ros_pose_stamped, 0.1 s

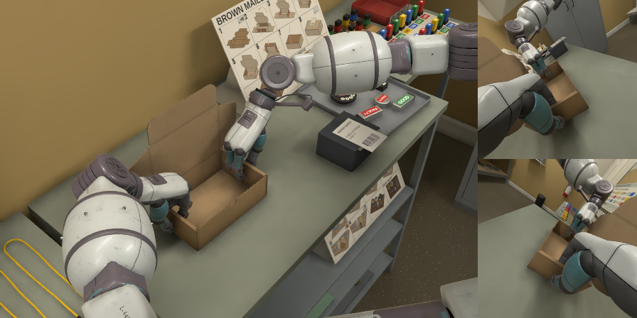R 751 -58 37, 2 11 -99, 3 99 11, 0, tips 22 42 153, 25 66 152, 9 57 76. L 764 155 38, 0 -11 -99, 5 99 -11, 0, tips 22 -42 153, 26 -66 152, 9 -57 77. Base. Camera 141 670 952, 48 -56 -68, -76 -65 0
right_pose: {position: {x: 0.7506, y: -0.0581, z: 0.0370}, orientation: {x: 0.018, y: 0.998, z: 0.053, w: 0.009}}
right_gripper: {position: 0.0000}
right_thumb: {thumb_x: 0.0223, thumb_y: 0.0419, thumb_z: 0.1527}
right_index: {index_x: 0.0254, index_y: 0.0655, index_z: 0.1519}
right_middle: {middle_x: 0.0089, middle_y: 0.0572, middle_z: 0.0762}
left_pose: {position: {x: 0.7636, y: 0.1547, z: 0.0380}, orientation: {x: 0.026, y: 0.998, z: -0.055, w: 0.003}}
left_gripper: {position: 0.0000}
left_thumb: {thumb_x: 0.0217, thumb_y: -0.0417, thumb_z: 0.1528}
left_index: {index_x: 0.0256, index_y: -0.0658, index_z: 0.1523}
left_middle: {middle_x: 0.0087, middle_y: -0.0566, middle_z: 0.0770}
base: {forward: 0.0000, left: 0.0000, turn_left: 0.000}

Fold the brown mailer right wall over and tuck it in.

right_pose: {position: {x: 0.7500, y: -0.0582, z: 0.0087}, orientation: {x: 0.019, y: 0.998, z: 0.060, w: -0.002}}
right_gripper: {position: 0.0003}
right_thumb: {thumb_x: 0.0240, thumb_y: 0.0664, thumb_z: 0.1444}
right_index: {index_x: 0.0280, index_y: 0.0502, index_z: 0.1455}
right_middle: {middle_x: 0.0093, middle_y: 0.0561, middle_z: 0.0781}
left_pose: {position: {x: 0.7647, y: 0.1543, z: 0.0306}, orientation: {x: 0.026, y: 0.998, z: -0.058, w: -0.001}}
left_thumb: {thumb_x: 0.0241, thumb_y: -0.0638, thumb_z: 0.1455}
left_index: {index_x: 0.0281, index_y: -0.0509, index_z: 0.1458}
left_middle: {middle_x: 0.0087, middle_y: -0.0553, middle_z: 0.0787}
